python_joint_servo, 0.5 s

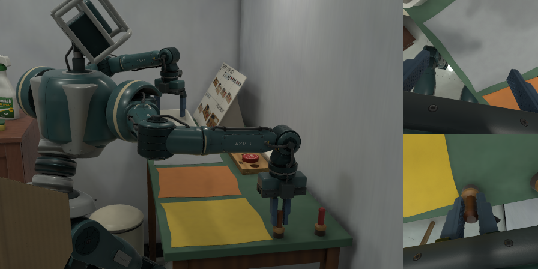R joints 86 135 -90 92 93 -87 -88, 51 -680 46, 1 1 -100, 70 -71 0, 18. L joints 98 6 -80 87 -82 102 -97, 414 -45 155, 0 0 -100, 0 -100 0, 110. Torso joints 257. Base. Camera -925 -1114 584, 79 54 -29, 57 -82 1
right.servo_j([1.496, 2.361, -1.564, 1.608, 1.632, -1.520, -1.537])
right.gripper.move(0.018)
left.servo_j([1.714, 0.110, -1.389, 1.525, -1.434, 1.773, -1.700])
left.gripper.move(0.110)
torso.move(0.257)
base.move(0.000, 0.000, 0.000)

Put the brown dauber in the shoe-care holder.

right.servo_j([1.469, 2.360, -1.500, 1.616, 1.652, -1.563, -1.524])
right.gripper.move(0.013)
